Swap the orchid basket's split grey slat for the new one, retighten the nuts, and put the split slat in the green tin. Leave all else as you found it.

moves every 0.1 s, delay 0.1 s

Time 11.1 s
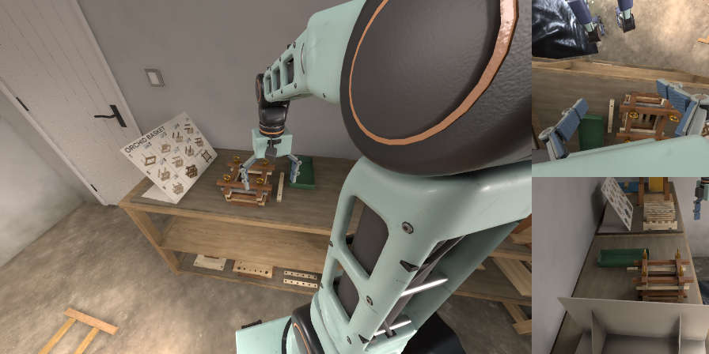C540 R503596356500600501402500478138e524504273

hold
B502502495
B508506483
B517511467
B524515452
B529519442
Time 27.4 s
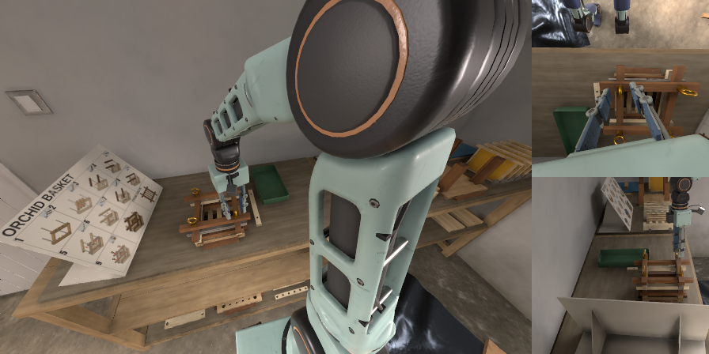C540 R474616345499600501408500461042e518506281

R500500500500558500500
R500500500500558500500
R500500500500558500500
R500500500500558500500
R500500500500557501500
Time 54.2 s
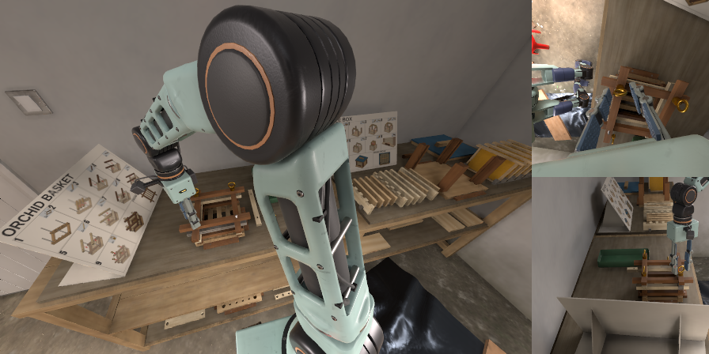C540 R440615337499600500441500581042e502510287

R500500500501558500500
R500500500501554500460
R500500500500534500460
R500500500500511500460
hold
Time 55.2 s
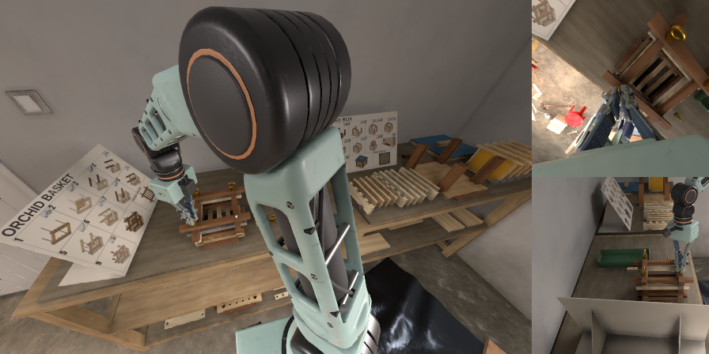C540 R440616337499600500533500594005e501510284

hold
R500499500500475500500
R500499500500451500500
R500499500500443500500
R500499501500442500500
R500499501500442500500
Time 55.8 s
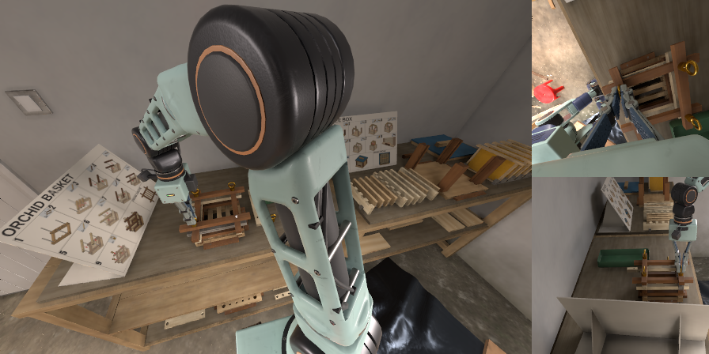C540 R440616337499600500475499597005e502510285

R500499501500443500500
R500500500500443500500
R500500500500442500500
R500500501500442500500
R499499501500442500500
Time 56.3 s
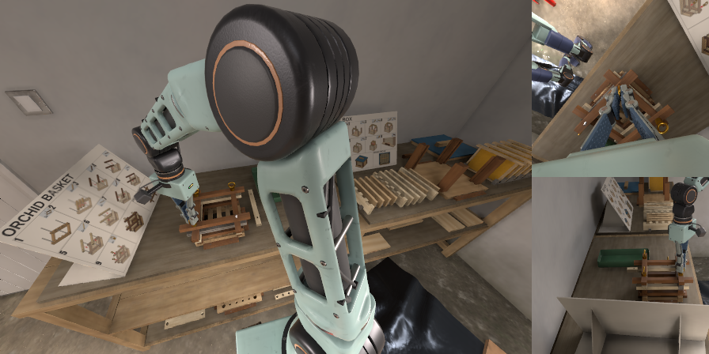C540 R440615337499600500402499520005e504510288

R499499501500442500500e506500508
R499499501500442500500
R499499500500442500500
R499500500500442500500
R499500500500442501500
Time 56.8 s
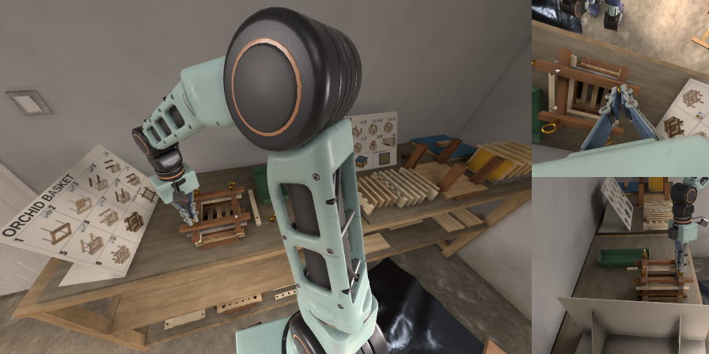C540 R440616337500600500438500422005e506511292

R499499500500442501500
R498499500500442500500
R498499500500442501500
R499499500500443501500
R498499499500442501500
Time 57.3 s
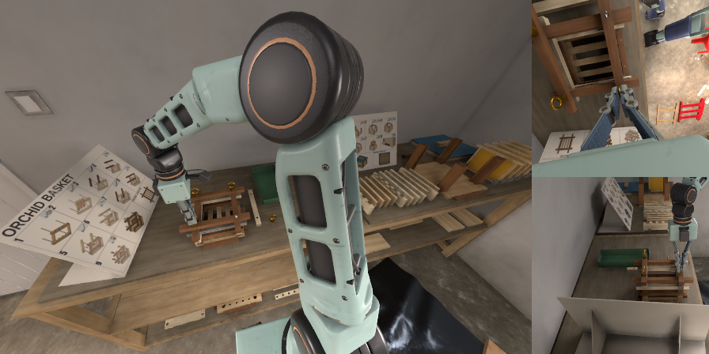C540 R440616337500600500542500409005e509512296

R498499499500442501500
R498499499500442501500
R499499499500442501500
R499499499500441501500
R499499499500442500500
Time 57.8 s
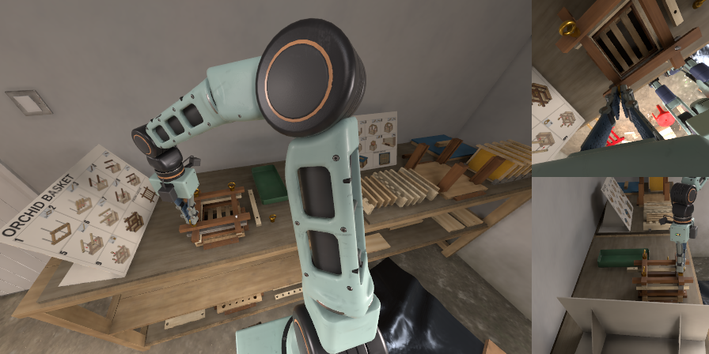C540 R440616337500600500600500497005e513513300

R499499499500446500536
R499499499500467501500
hold
hold
hold
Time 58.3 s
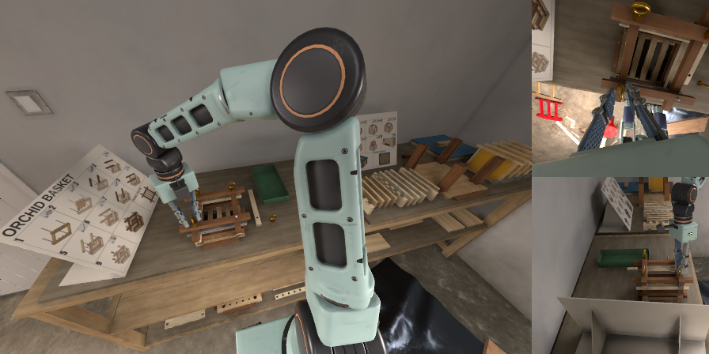C540 R440615337499600501575500566033e516514305

hold
R500500500500504500500
R500500500500524499500
R500500500500546499500
R500500500500556500500
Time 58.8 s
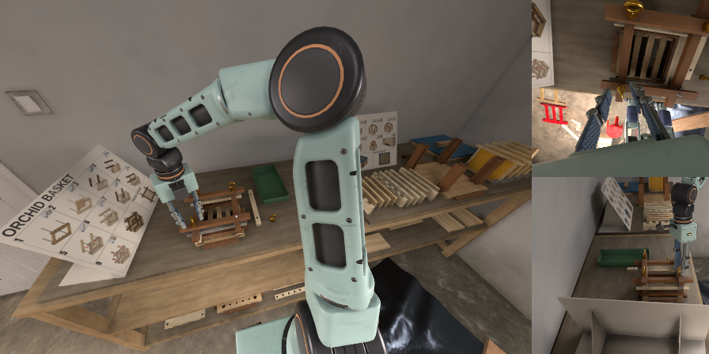C540 R440615337500600501585500553042e515514304

R501500500500558500500
R500500500500557500500
R499500500500558500500
R500500500500559500500
R500500500500558500500
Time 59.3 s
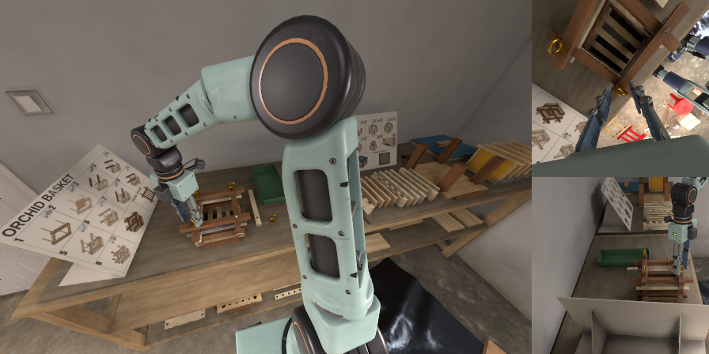C540 R440615337500600501586501449042e511512297

R500500500500558500500
R500500500500558500500
R501500500500557500500
R501500500500557500500
R500500500500558500500
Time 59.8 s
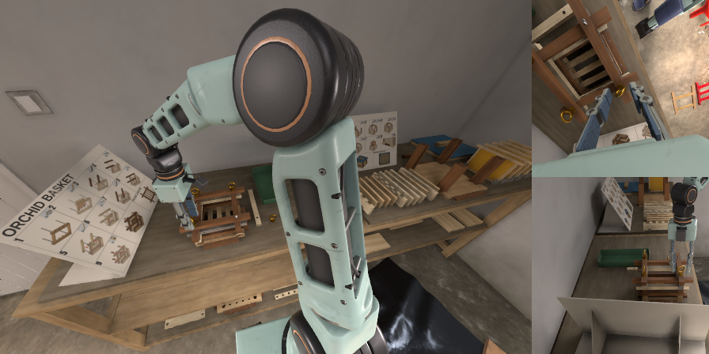C540 R440615337499600501493500400042e508511293

R500500500500558500500
R500500500500558500500
R500500500500557500500
R500500500500558500500
R500500500500559500500
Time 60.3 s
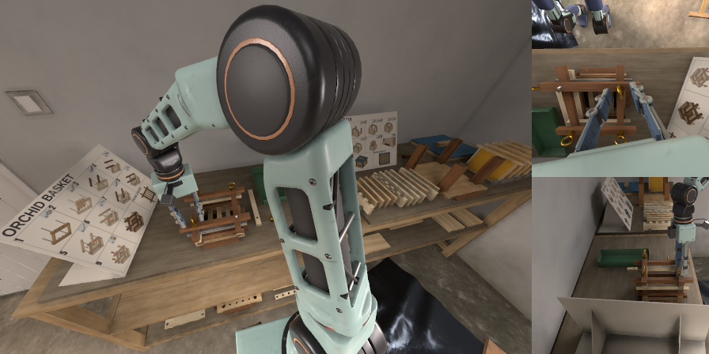C540 R440615337500600500408500461042e505510290

R500500500500558500500
R500500500500558500500
R500500500500557500500
R500500500500557500500
R500500500500558500500
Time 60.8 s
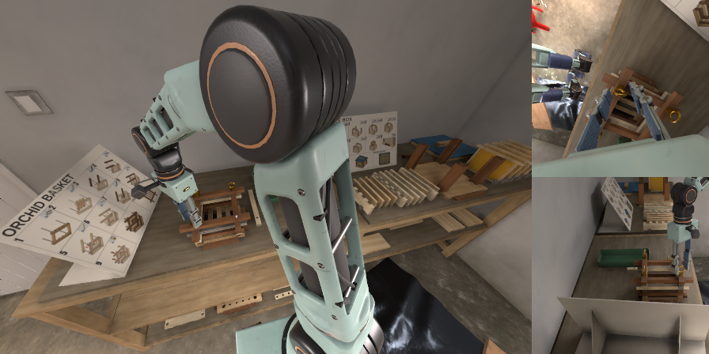C540 R440615337500600500425500566042e503510287

R500500500501558500500e499500498
R500500500501557500500
R501500501500554500460
R500500500500534500460
R499500500500511500460
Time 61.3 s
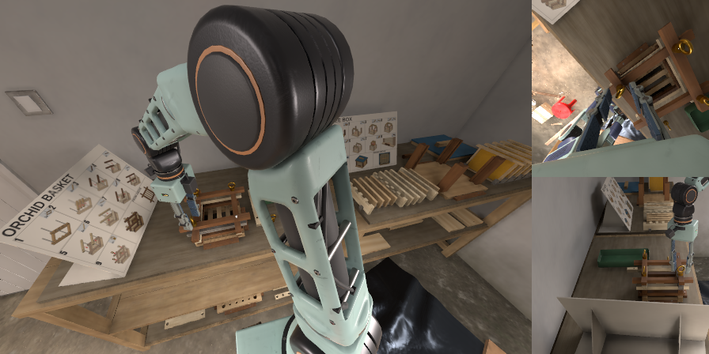C540 R440615337499600500524500597040e501510285

hold
R500500500
hold
hold
hold
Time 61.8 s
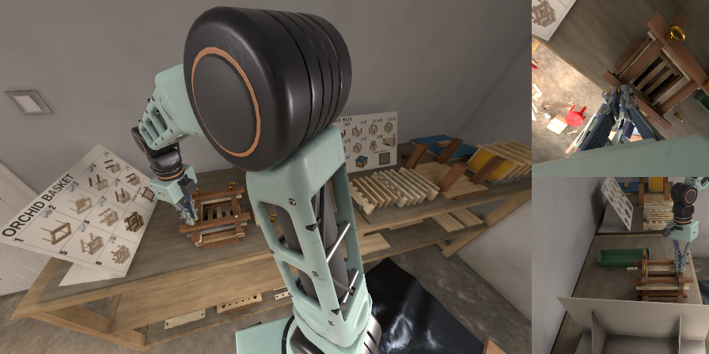C540 R440615337499600500533500594005e501510285

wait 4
R501499500
hold
hold
hold
R500499500
R500499500500487500500
R500499500500463500500
R500499500500447500500
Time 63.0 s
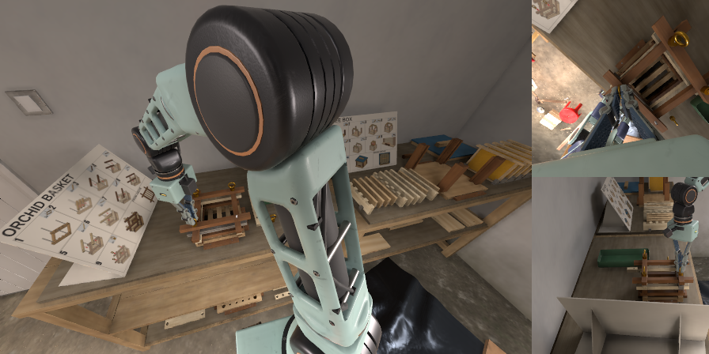C540 R440615337499600500517500598005e501510285

R500499500500442500500
R500499500500442500500
R500499501500442500500
R500499501500442500500
R500499501500442500500
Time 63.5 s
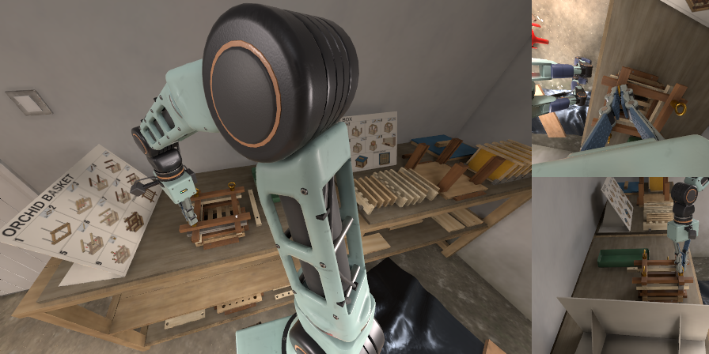C540 R440615337499600500420499560005e503510287

R500499500500443500500
R500499500500442500500
R500499500500441500500
R500499500500441500500
R499499500500443500500
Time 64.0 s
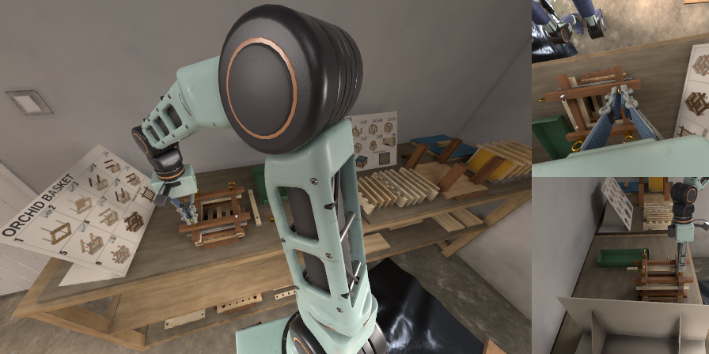C540 R440615337499600500410500456005e506510290

R499499500500442500500
R499499500500442500500
R499499500500442500500
R499499499500442500500
R499499499500442500500
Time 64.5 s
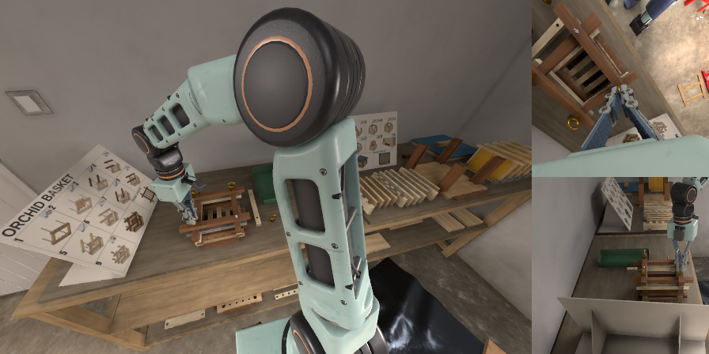C540 R440615337500600500500500400005e508511293

R499499499500443500500
R499499499500442500500
R499499499500441500500
R499499498500441500500
R499499498500442500500
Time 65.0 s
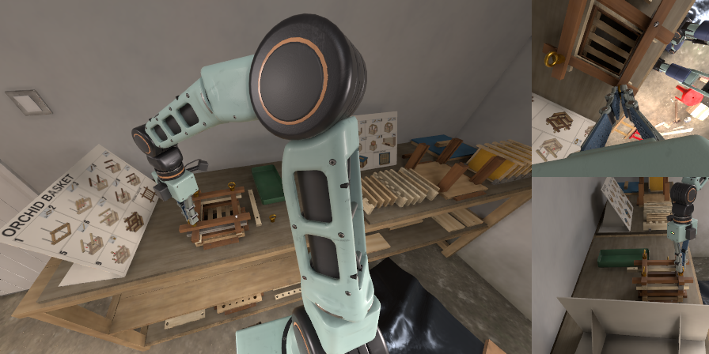C540 R440615337500600500589500454005e511512297

R499498498500442500500
R499498499500442500500
R499498499500442501500
R499498499500455501536
R499498499500479500500
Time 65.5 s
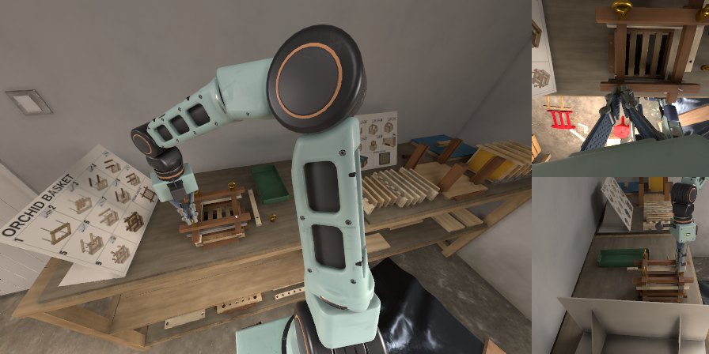C540 R440615337500600501582500557006e515514303

R500500500500495500500
hold
hold
hold
R500500500500513500500
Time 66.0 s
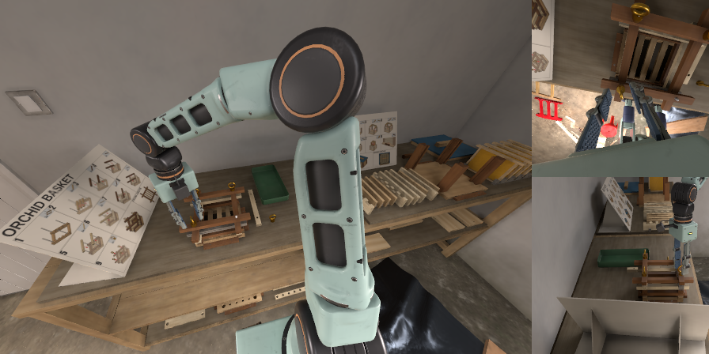C540 R440615337500600501576500566042e516514304

R501500500500537500500
R500500499500553500500
R500500500500557500500
R500500500500557500500
R500500500500558500500
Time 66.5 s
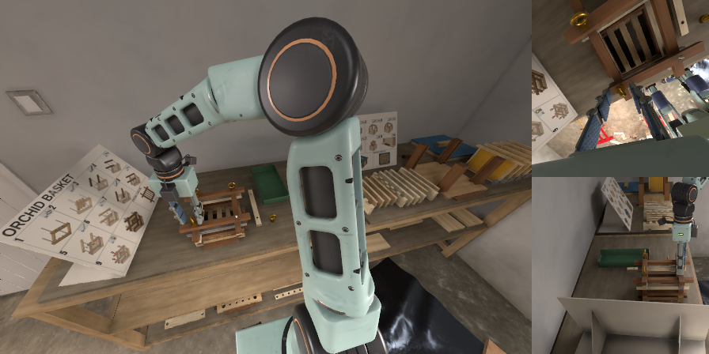C540 R440615337499600501600501491042e513513300

R500500500500558500500
R500500500499557500500
R500500500499558500500
R500500500500558500500
R500500500500557499500
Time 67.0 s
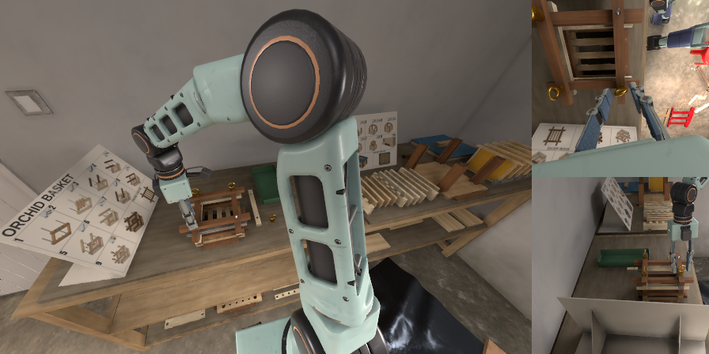C540 R440615337499600500536500407042e509511295

R501500500500558499500
R500500500500558500500
R500500500500559500500
R500500500500558500500
R500500500500557500500
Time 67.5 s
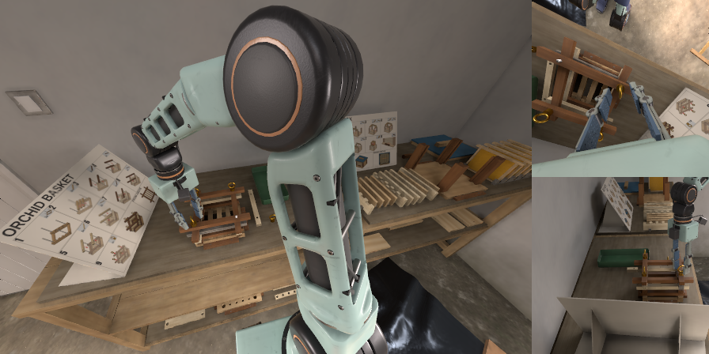C540 R440615337500600500433500426042e506511291

R500500500500558500500
R500500500500557500500
R500500500500558500500
R500500500500558500500
R500500500500558500500
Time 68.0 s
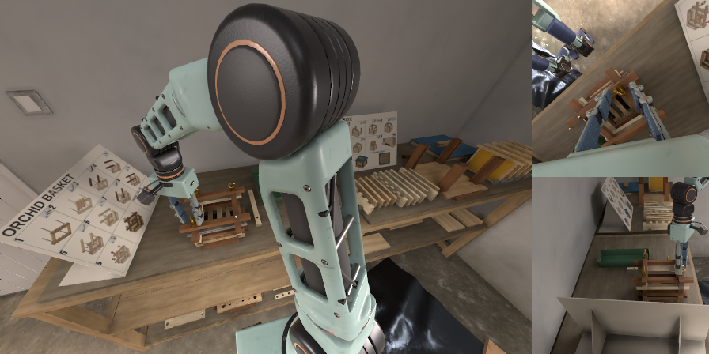C540 R440615337499600500404499527042e504510288

R500500500500558500500
R500500500500557500500
R500500500500558500500
R500500500501558500500
R500500500501557500500
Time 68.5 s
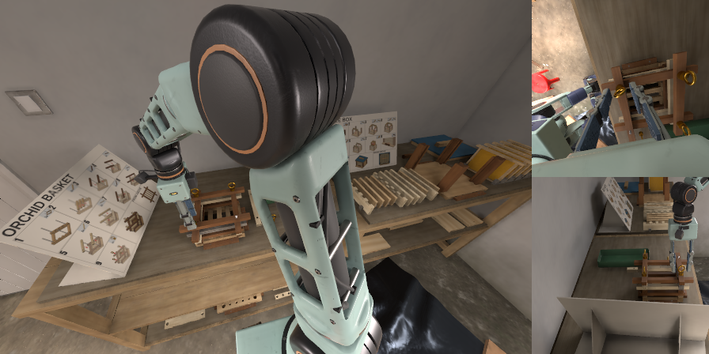C540 R440615337499600500482500598042e502510285

R500500500500545500460
R500500500500522500460
R500500500500505500460
hold
hold
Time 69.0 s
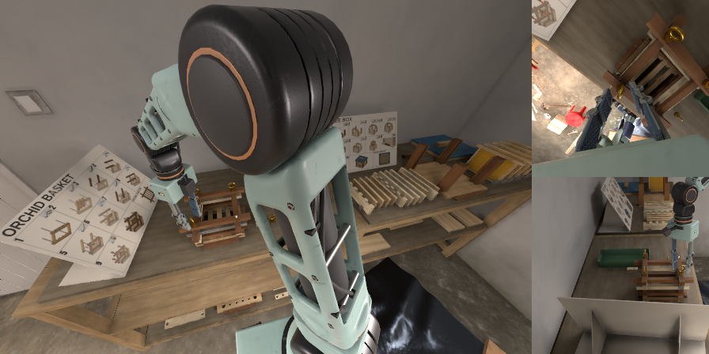C540 R440615337499600501533500594042e501510284

hold
R500500500500499500461
hold
R500500500500500500500
hold
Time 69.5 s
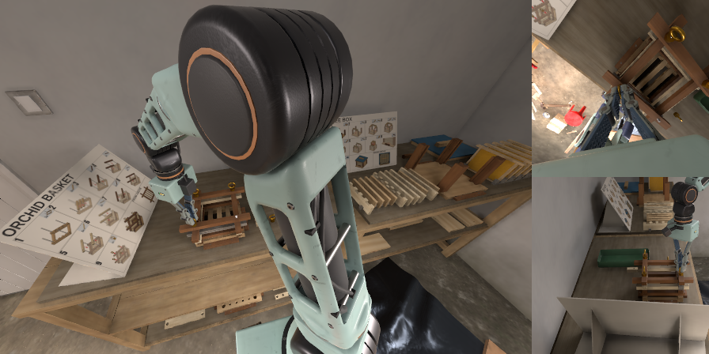C540 R440615337499600500532500595006e501510284

hold
hold
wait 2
R500499500500476500500
R500499500500451500500
R500499500500442500500
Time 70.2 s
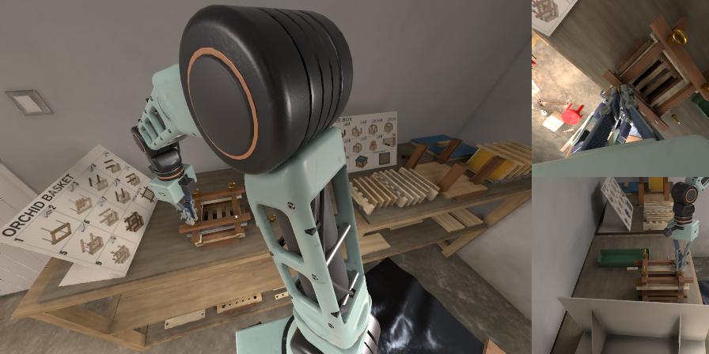C540 R440615336499600500519500598005e501510284

R500499501500442500500
R500499501500442500500
R500499501500442500500
R500500500500442500500
R500500500500442500500
